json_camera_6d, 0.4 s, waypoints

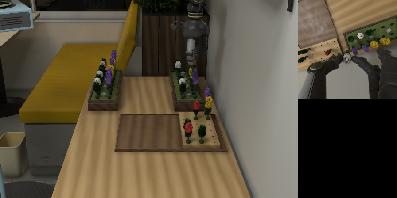R 189 -170 1756, -1 92 39, 34 -36 87, 23, tips 0 -24 175, 30 94 177, 0 22 177, -30 96 176. Base. Camera 780, 0 -92 -39
{"arm": {"position": [0.189, -0.170, 1.756], "rotation": [-0.939, -0.141, 0.313, 0.343, -0.365, 0.866], "gripper": 0.023, "thumb": [0.000, -0.024, 0.175], "index": [0.030, 0.094, 0.177], "middle": [0.000, 0.022, 0.177], "ring": [-0.030, 0.096, 0.176]}, "base": [0.000, 0.000, 0.000]}

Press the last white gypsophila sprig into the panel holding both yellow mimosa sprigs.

{"arm": {"position": [0.164, -0.231, 1.862], "rotation": [-0.767, -0.261, 0.586, 0.641, -0.291, 0.710], "gripper": 0.009, "thumb": [0.000, -0.016, 0.172], "index": [0.030, 0.094, 0.177], "middle": [0.000, 0.010, 0.173], "ring": [-0.030, 0.096, 0.176]}, "base": [0.000, 0.000, 0.000]}
